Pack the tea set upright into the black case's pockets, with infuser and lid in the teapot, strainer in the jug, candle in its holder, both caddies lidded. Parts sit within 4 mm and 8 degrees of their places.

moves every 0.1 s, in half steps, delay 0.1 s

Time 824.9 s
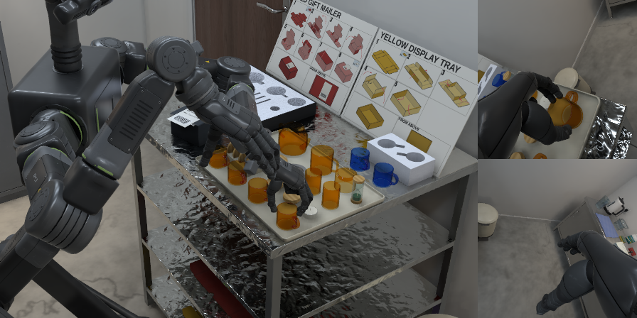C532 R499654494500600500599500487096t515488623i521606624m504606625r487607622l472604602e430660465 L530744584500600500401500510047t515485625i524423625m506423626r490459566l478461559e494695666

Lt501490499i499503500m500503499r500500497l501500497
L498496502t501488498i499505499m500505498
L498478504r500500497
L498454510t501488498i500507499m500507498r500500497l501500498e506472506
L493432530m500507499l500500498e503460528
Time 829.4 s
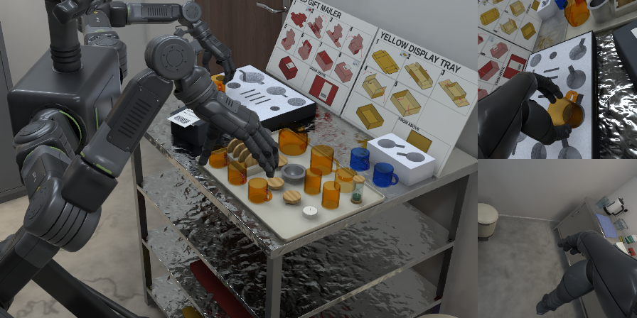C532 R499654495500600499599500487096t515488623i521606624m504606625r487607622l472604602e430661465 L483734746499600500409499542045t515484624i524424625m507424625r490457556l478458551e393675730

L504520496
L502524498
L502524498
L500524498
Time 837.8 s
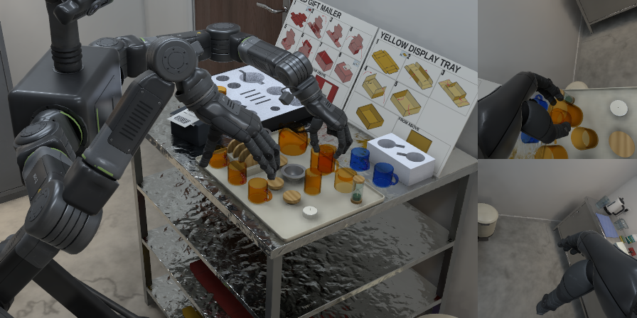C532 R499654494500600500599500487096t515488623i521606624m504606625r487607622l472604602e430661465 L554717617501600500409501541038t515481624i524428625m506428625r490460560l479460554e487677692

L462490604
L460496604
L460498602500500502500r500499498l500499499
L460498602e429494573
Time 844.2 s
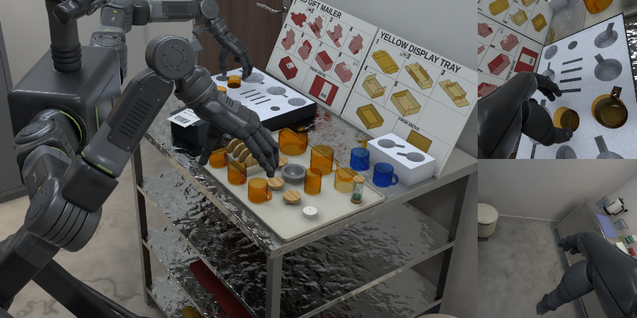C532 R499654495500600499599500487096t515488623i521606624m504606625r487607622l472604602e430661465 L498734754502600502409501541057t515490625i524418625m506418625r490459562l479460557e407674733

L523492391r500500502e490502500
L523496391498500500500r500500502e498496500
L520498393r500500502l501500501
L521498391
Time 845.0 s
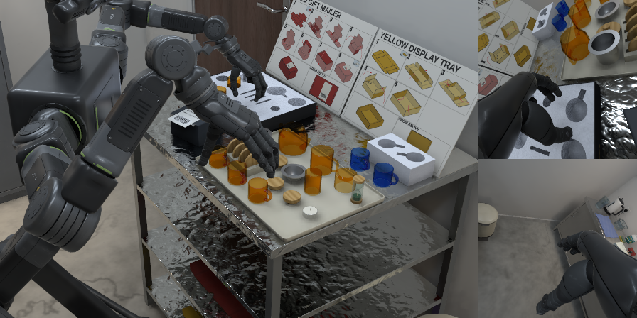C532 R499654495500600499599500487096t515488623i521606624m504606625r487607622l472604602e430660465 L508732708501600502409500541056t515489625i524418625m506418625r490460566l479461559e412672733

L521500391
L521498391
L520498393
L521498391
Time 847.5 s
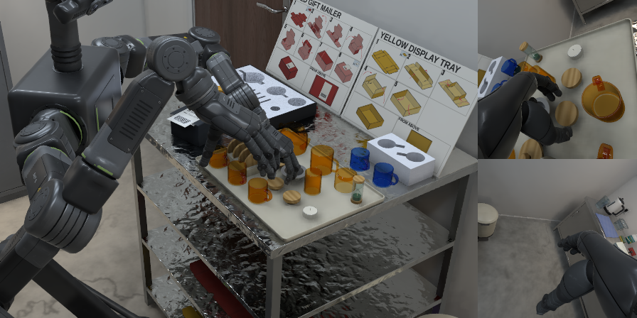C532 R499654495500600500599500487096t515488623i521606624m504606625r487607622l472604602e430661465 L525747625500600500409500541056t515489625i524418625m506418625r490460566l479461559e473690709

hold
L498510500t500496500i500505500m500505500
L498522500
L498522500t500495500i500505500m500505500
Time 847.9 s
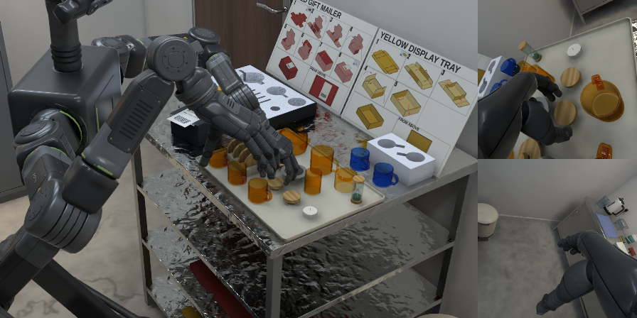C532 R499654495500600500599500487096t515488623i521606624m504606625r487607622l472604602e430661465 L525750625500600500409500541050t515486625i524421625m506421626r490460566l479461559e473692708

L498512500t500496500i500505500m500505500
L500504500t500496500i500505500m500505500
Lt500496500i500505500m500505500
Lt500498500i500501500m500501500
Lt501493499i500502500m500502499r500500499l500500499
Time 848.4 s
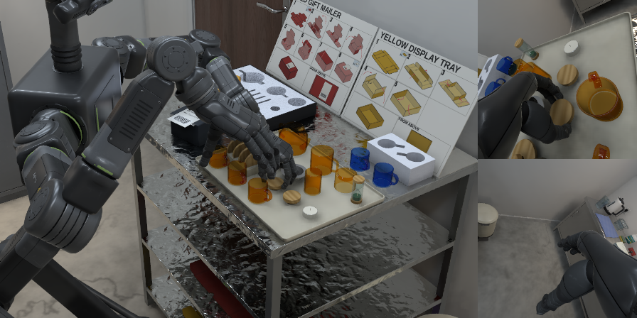C532 R499654495500600500599500487096t515488623i521606624m504606625r487607622l472604602e430661465 L525751625500600500409500541043t515484625i524426626m506426626r490460566l479461559e473692708

Lt501487498i499504499m500504498r500500497l500500497
L498494502t501486497i499506499m500506498
L498476502t501486497i499508498m500508498r500500497
L500450504r500500497l501499498
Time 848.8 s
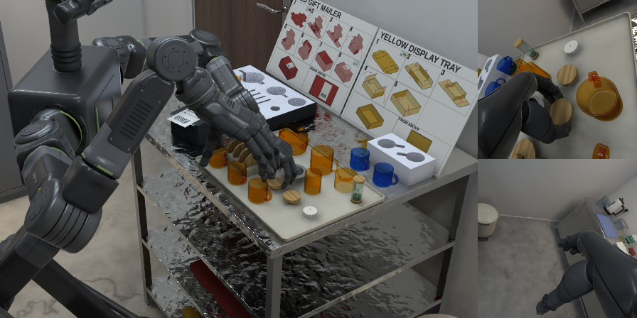C532 R499654495500600500599500487096t515488623i521606624m504606625r487607622l472604602e430661465 L524751625500600500409500541041t515481624i524426625m506426625r490460563l479461557e473692708

L498420512t500487498l501499498
L493404526t500486498i499507499r500500497l501499498
L488418558r500500497l500500498
L482446587
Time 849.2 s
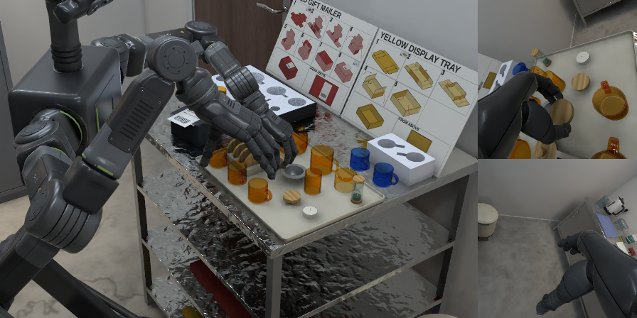C532 R499654494500600500599500487096t515488623i521606624m504606625r487607622l472604602e430661465 L523733631500600500409500541040t515482624i524427625m506427625r490460560l479460554e469684714

L480476605r500499497l500500498
L477490613
L477498615
L477498615r500499499l500499499
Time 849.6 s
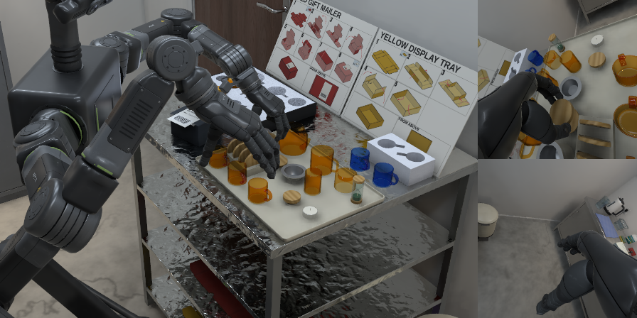C532 R499654495500600500599500487096t515488623i521606624m504606625r487607622l472604602e430661465 L519730654500600500409500541040t515482624i524427625m506427625r490459557l479460552e448680727

L479498611
L479500613
L479500613r499499499l500499499
L479498613e417484517
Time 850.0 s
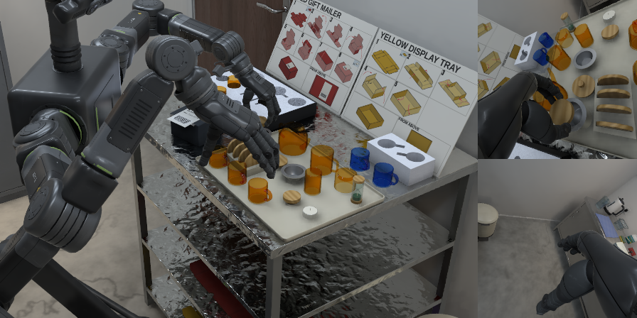C532 R499654495500600500599500487096t515488623i521606624m504606625r487607622l472604602e430661465 L514730675500600500409500541040t515482624i524427625m506427625r490459557l478459552e433677732

L479498611e428488507
L479498611e436492503
L479500613e440492501
L479500611e450498500
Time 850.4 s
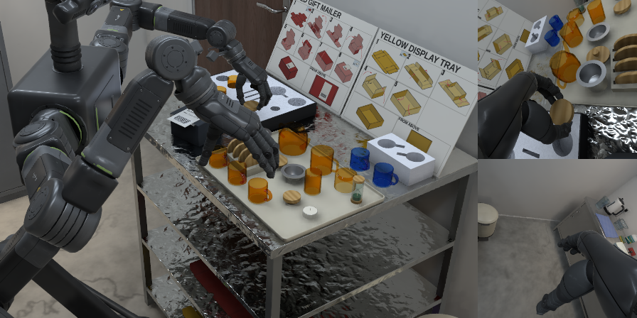C532 R499654495500600500599500487096t515488623i521606624m504606625r487607622l472604602e430661465 L509730702500600500409500541040t515482624i524427625m506427625r490458556l478458551e413673734

L479500613e460498498
L479498611
L479500611
L481498609
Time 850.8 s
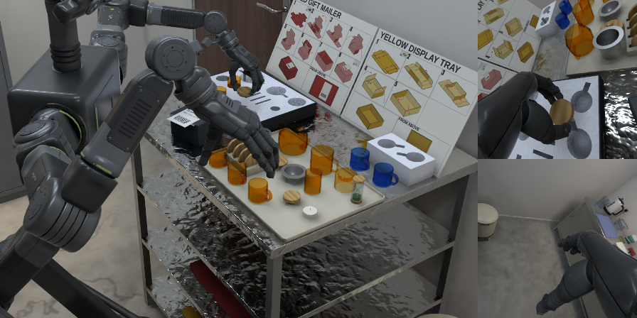C532 R499654495500600500599500487096t515488623i521606624m504606625r487607622l472604602e430661465 L504730723500600500409500541040t515482624i524427625m506427625r490458556l478458551e407673733

L479500609
L480500607
L482504605
L484506597
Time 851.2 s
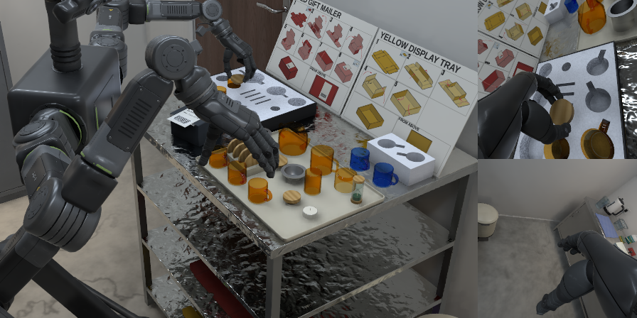C532 R499654495500600500599500487096t515488623i521606624m504606625r487607622l472604602e430661465 L499731749500600500409500541040t515482624i524427625m506427625r490458556l478458551e407674733

L487510578
L490512554
L495508528
hold
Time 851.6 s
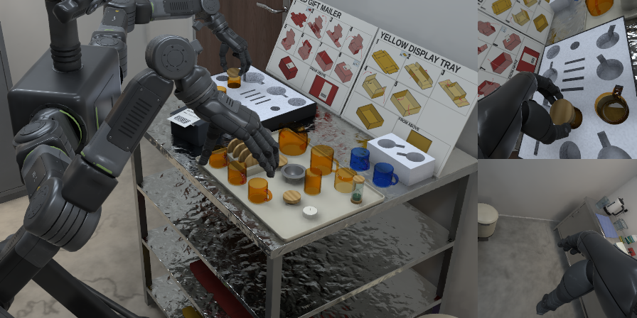C532 R499654495500600499599500487096t515488623i521606624m504606625r487607622l472604602e430661465 L496733761500600500409500541040t515482624i524427625m506427625r490458556l478458551e411675733

hold
hold
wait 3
L502498496
hold
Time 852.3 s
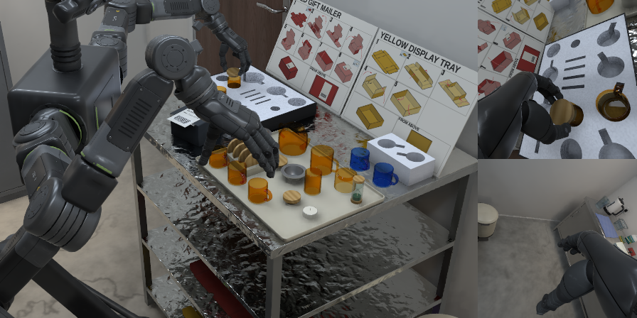C532 R499654495500600499599500487096t515488623i521606624m504606625r487607622l472604602e430661465 L496733762500600500409500541040t515482624i524427625m506427625r490458556l478458551e412675734

L500498496
L500498496
hold
L500500498496500498500
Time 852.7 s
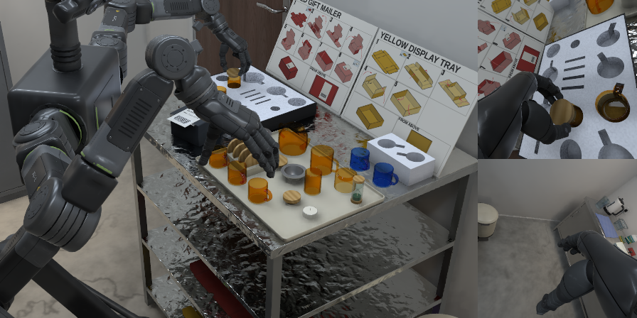C532 R499654495500600499599500487096t515488623i521606624m504606625r487607622l472604602e430661465 L496733761500600500409500541040t515482624i524427625m506427625r490458556l478458551e412675733

L502504500490500496500
L502510500490500496500
L502518498494500498500
L500518498
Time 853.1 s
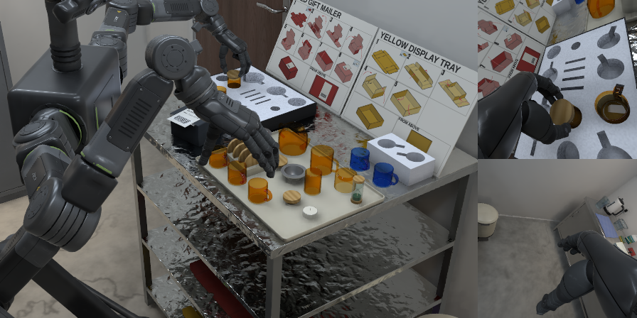C532 R499654495500600499599500487096t515488623i521606624m504606625r487607622l472604602e430661465 L497736761502600494409505541040t515482624i524427625m506427625r490458556l478458551e413676734

hold
hold
hold
hold
L502500498498500500500t500493499i500503499m500503499
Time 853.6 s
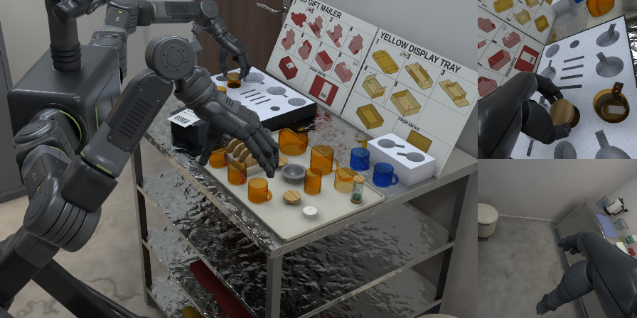C532 R499654495500600500599500487096t515488623i521606624m504606625r487607622l472604602e430661465 L496737761503600494409505541040t515482624i524427625m506427625r490458556l478458551e413676734

L502502498t501500500i500501500m500501500
Lt500501500i500499500m500499500
Lt500501500i500498500m500498500
Lt500502500i500497500m500497500
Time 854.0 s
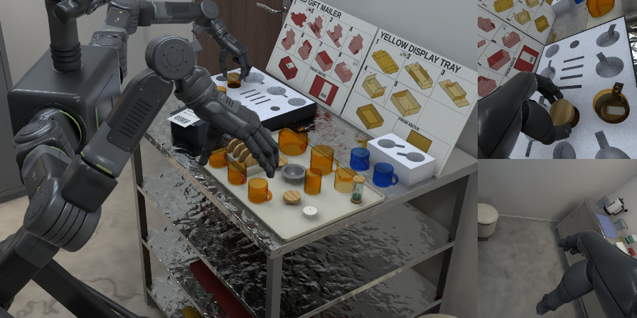C532 R499654495500600499599500487096t515488623i521606624m504606625r487607622l472604602e430661465 L497737761503600493409505541044t515484624i524425625m506425625r490458556l478458551e414676734

Lt500503500i500497500m500497500
L500492498t500506500i500494500m500493500r500500503l501502502
L500484496t500504500r500501503l500501503
L504472488t500502500r500502507l501502506
L509460472l500501503
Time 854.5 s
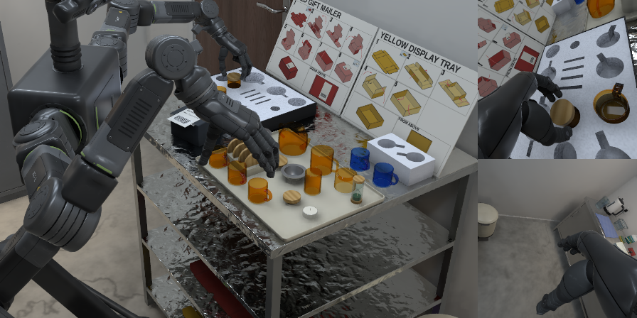C532 R499654495500600499599500487096t515488623i521606624m504606625r487607622l472604602e430661465 L497736761503600493409505541055t515489624i524419625m506418625r490459559l478459553e413676734

L520460441502500500500i500499500l501502503
L532466411r500500502l501501503e480500499
L538476396r500500502
L541486392502500500500
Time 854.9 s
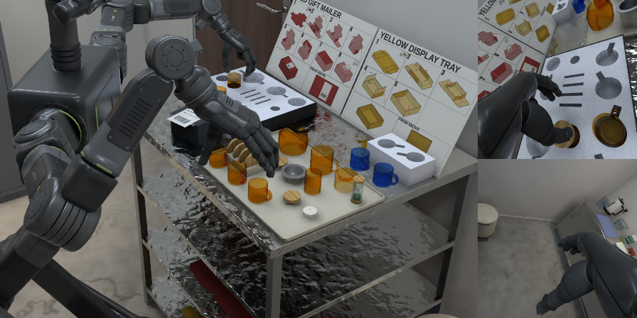C532 R499654495500600499599500487096t515488623i521606624m504606625r487607622l472604602e430661465 L502728747503600494409505541056t515489624i524418625m506418625r490460564l479461558e409675733

L541492390r500500502l500500501
L539496390
L539498388500500500500
L539498390
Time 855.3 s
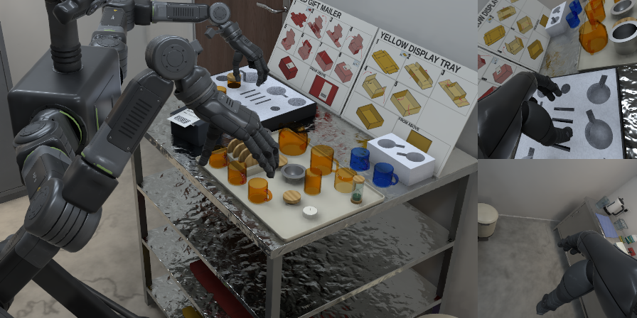C532 R499654495500600499599500487096t515488623i521606624m504606625r487607622l472604602e430661465 L509727727502600495409504541056t515489624i524418625m506418625r490460566l479461559e411674733

L539498390502500502500
L539498390
L539498390
L539498392
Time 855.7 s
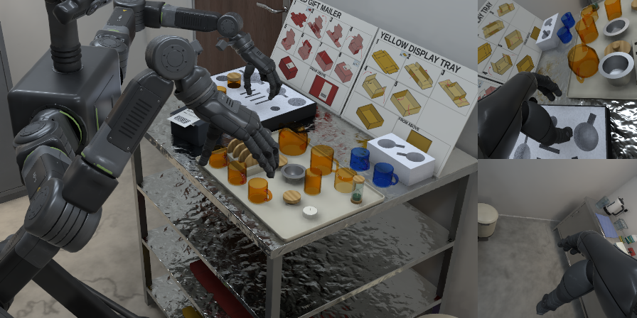C532 R499654495500600499599500487096t515488623i521606624m504606625r487607622l472604602e430661465 L518727704501600497409502541056t515489624i524418625m506418625r490460566l479461559e421674733

L539498390500500500500
L539498392502500500500
L539498392e585510478
L539498392
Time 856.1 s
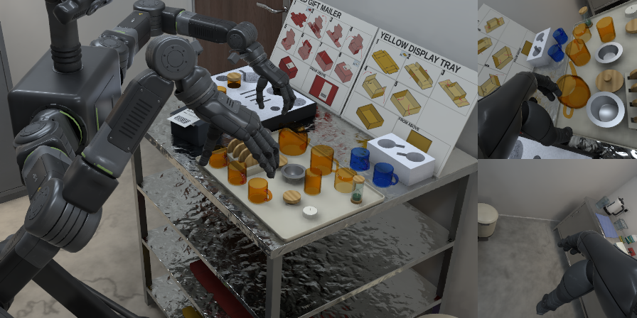C532 R499654495500600499599500487096t515488623i521606624m504606625r487607622l472604602e430661465 L526727681501600497409502541056t515489624i524418625m506418625r490460566l479461559e436677731

L539498392502500500500
L539500390
L539500392
L536500393
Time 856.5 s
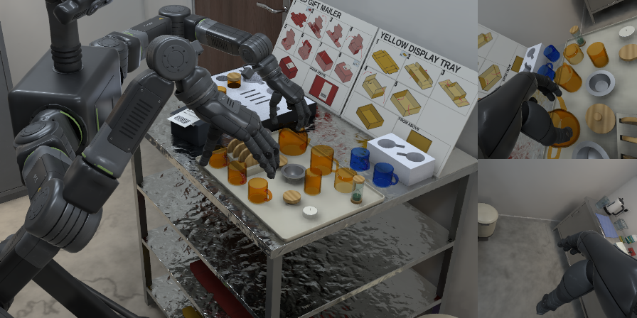C532 R499654495500600499599500487096t515488623i521606624m504606625r487607622l472604602e430661465 L536727656500600498409501541056t515489624i524418625m506418625r490460566l479461559e460680720

L537502391502500500500
L536506393e579504427
L536516395e575504419
L532526405
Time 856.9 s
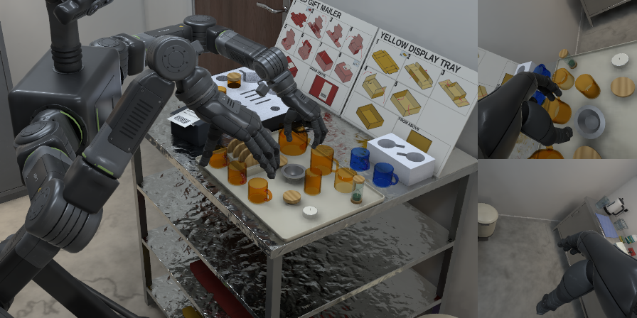C532 R499654495500600500599500487096t515488623i521606624m504606625r487607622l472604602e430661465 L545729633500600499409500541056t515489624i524418625m506418625r490460566l479461559e478681705

L523536429
L512538460
L503524486
L498508500500500500500
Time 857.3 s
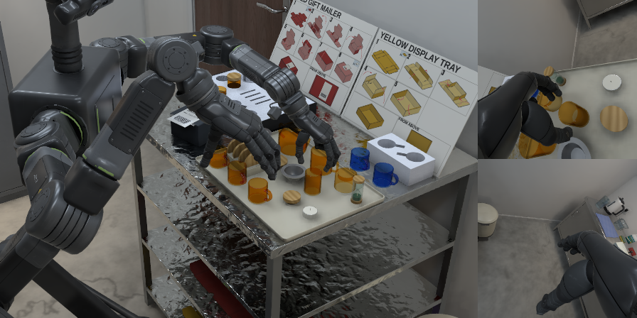C532 R499654494500600500599500487096t515488623i521606624m504606625r487607622l472604602e430661465 L550735620500600500409500541056t515489624i524418625m506418625r490460566l479461559e484685697

L498500504
hold
hold
hold
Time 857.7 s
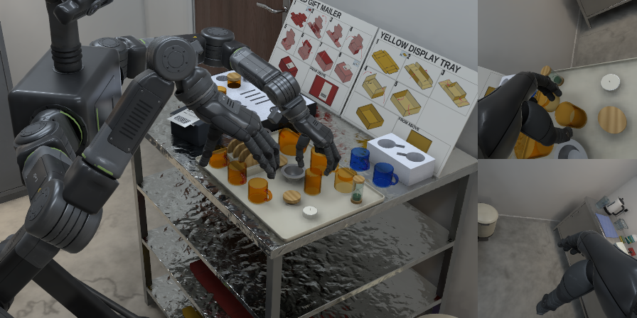C532 R499654495500600500599500487096t515488623i521606624m504606625r487607622l472604602e430661465 L550737620499600500409500541056t515489624i524418625m506418625r490460566l479461559e484685696

L498496504
hold
hold
hold
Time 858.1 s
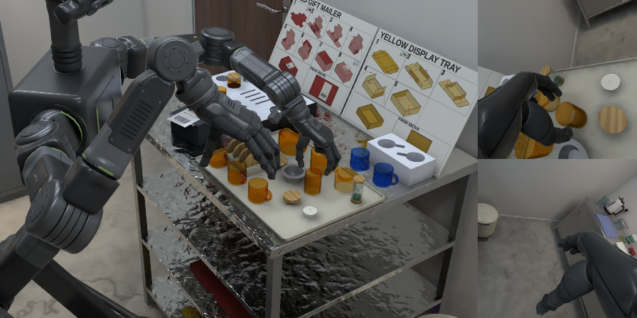C532 R499654495500600500599500487096t515488623i521606624m504606625r487607622l472604602e430661465 L550737620500600500409500541056t515489624i524418625m506418625r490460566l479461559e484685696

L498498502
hold
L496508502t500495500i500505500m500505500
L496524502
L496530502t500495500i500505500m500505500
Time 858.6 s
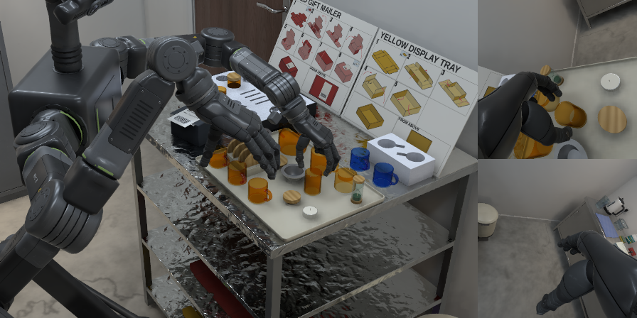C532 R499654494500600500599500487096t515488623i521606624m504606625r487607622l472604602e430661465 L549738620500600500409500541052t515487624i524420625m506420625r490460566l479461559e484686696

L496520502t500496500i500505500m500505500
L498510502t500496500i500505500m500505500
Lt500496500i500505500m500505500
Lt500496500i500505500m500505500
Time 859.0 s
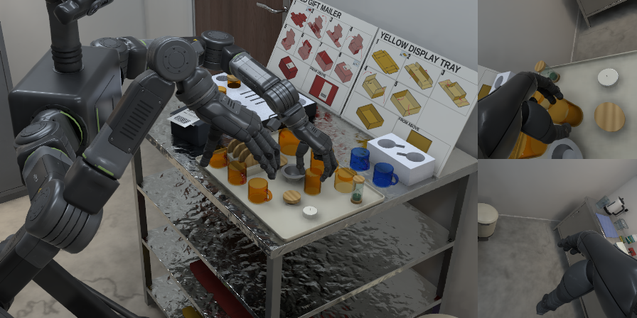C532 R499654495500600500599500487096t515488623i521606624m504606625r487607622l472604602e430661465 L549742620500600500409500541041t515482624i524426625m506426625r490460566l479461559e483688696

Lt500499500i500501500m500501500
Lt500493499i499502500m500502499r500499499l500499499
Lt501488498i499504499m500504498r500500497l501500497
Lt501486497i499505499m500505498
Lt501486497i499507498m500507498r500500497l501499497
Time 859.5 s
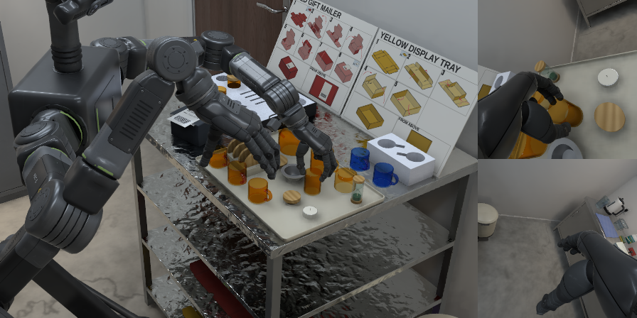C532 R499654494500600500599500487096t515488623i521606624m504606625r487607622l472604602e430661465 L549742620499600500409500541038t515481624i524427625m506427625r490460564l479461557e484688696

L498486502t501487498r500500497l501499497
L496464504
L494436510r500500497l500500498
L489414524500498498500e489458524
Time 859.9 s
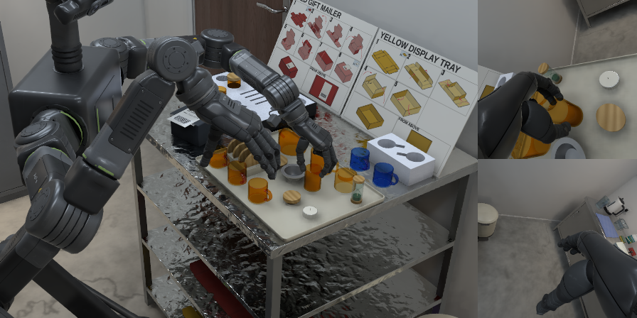C532 R499654495500600500599500487096t515488623i521606624m504606625r487607622l472604602e430661465 L549738620500600500409500541038t515481624i523428625m506427625r490460561l479460554e483687697

L484406543r500499497l500500498e478452537
L475414563500496500500
L467434581500494502500
L464450595500494502500r500499498l500499499
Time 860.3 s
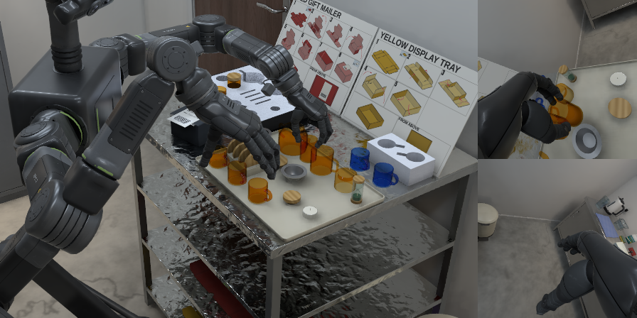C532 R499654494500600500599500487096t515488623i521606624m504606625r487607622l472604602e430661465 L544719633500600500407500538038t515481624i523428625m506428625r490459558l479460552e476677707

L462468600500494500500
L460482602500494500500
L458492604500494502500
L458496606500494502500t500487498r500498499l500499499
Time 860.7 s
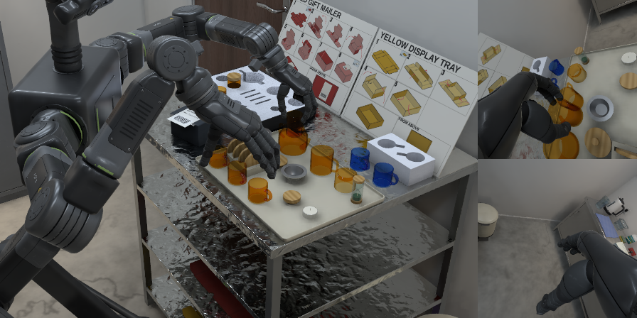C532 R499654495500600500599500487096t515488623i521606624m504606625r487607622l472604602e430661465 L535714654500600500406500534038t515481624i523428625m506428625r490459556l478459551e460676721

L460498604500494500500
L460498602502494500500
L460498604502492500500
L460498604500492502500
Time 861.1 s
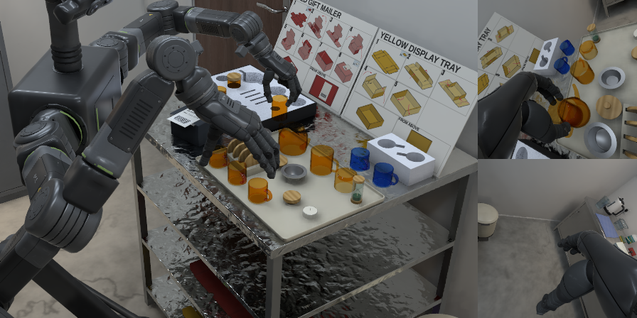C532 R499654495500600500599500487096t515488623i521606624m504606625r487607622l472604602e430661465 L528714673501600500405501530038t515481624i523428625m506428625r490457556l478458551e445676728

L460498602500494502500
L460498602500494500500
L460498602500494500500
L462498602500494500500e426500509
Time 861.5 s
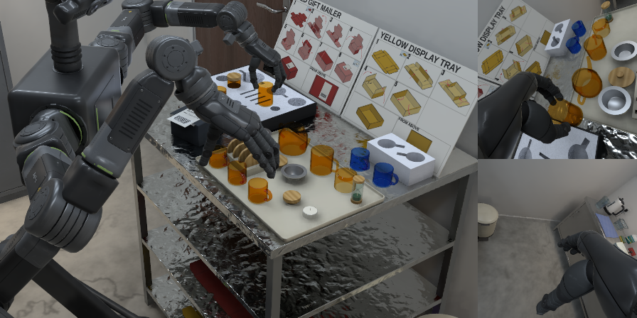C532 R499654495500600500599500487096t515488623i521606624m504606625r487607622l472604602e430661465 L519714695500600500403500525038t515481624i523428625m506428625r490457556l478458551e426675733

L462498604500492502500e434504503
L462498602500492502500
L460500604502494502500
L460500604502494500500
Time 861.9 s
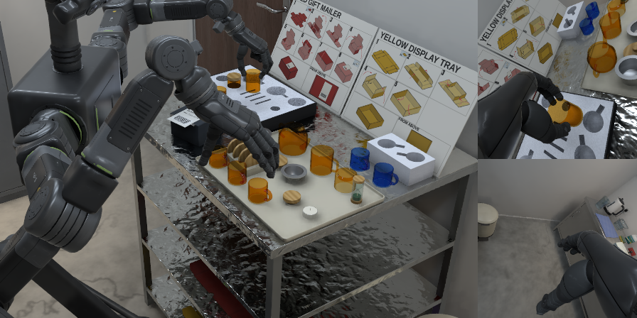C532 R499654495500600500599500487096t515488623i521606624m504606625r487607622l472604602e430661465 L509714720500600500402500519038t515481624i523428625m506428625r490457556l478458551e409675733

L462498600500492500500
L462498602500492500500
L462498602500494500500e476510497
L462498602502494500500
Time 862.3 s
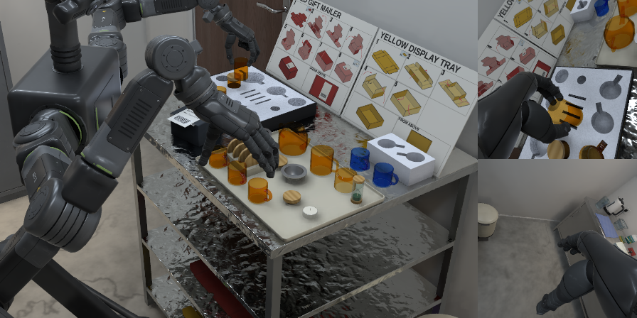C532 R499654495500600500599500487096t515488623i521606624m504606625r487607622l472604602e430661465 L500714742500600499401500514038t515481624i523428625m506428625r490457556l478458551e402675732

L462498600502494500500
L462498602502492502500
L462500600500492500500
L464506599500494500500
